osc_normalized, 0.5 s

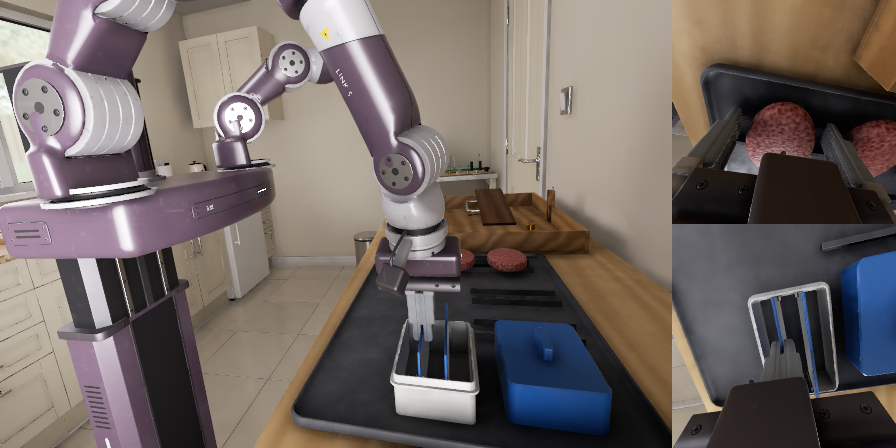R 452 -116 83, 1 20 -98, 100 -4 0, 2. L 405 344 33, -1 -21 -98, 100 -4 0, 94. Base. Camera 477 -554 330, -28 94 -22, 96 26 -10

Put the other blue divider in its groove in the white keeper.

[0.002, -0.004, -0.002, -0.008, 0.005, 0.002, 0.64, -0.003, 0.001, -0.001, -0.003, 0.003, 0.000, -0.12, 0.000, 0.000, 0.000]
